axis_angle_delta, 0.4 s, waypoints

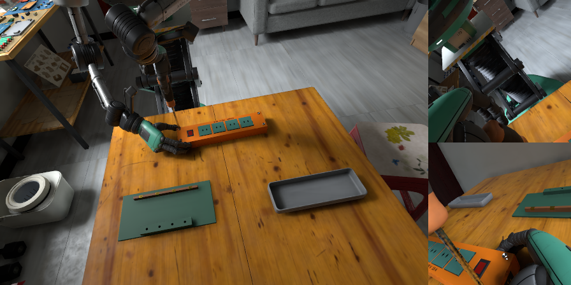R 468 48 704, -20 81 -55, 97 24 0, 68, tips 15 6 124, 24 90 126, 7 88 125, -10 43 56, -22 42 51. L 444 45 897, -4 -3 -100, 100 1 -4, 24, tips 14 -27 124, 23 -65 125, 6 -67 126, -10 -43 56, -21 -38 54. Base. Camera 961 143 1237, -64 0 -77, 13 99 -10

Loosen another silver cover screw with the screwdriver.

right position: 0.0 0.0 0.0; rotation: 0.01 0.25 0.97 0.2; gripper: 5.3; thumb: 0.3 3.0 -0.3; index: -0.2 -1.7 0.0; middle: 0.0 -1.7 -0.3; ring: 0.0 -0.1 0.0; little: 0.1 0.0 0.0
left position: -0.1 0.1 -0.2; rotation: 0.02 -0.01 1.00 19.7; gripper: 0.9; thumb: 0.3 -2.7 -0.9; index: -0.2 1.2 -0.4; middle: -0.1 1.5 -0.6; ring: 0.0 0.0 0.0; little: 0.1 0.0 0.0
base: 0.0 0.0 0.0
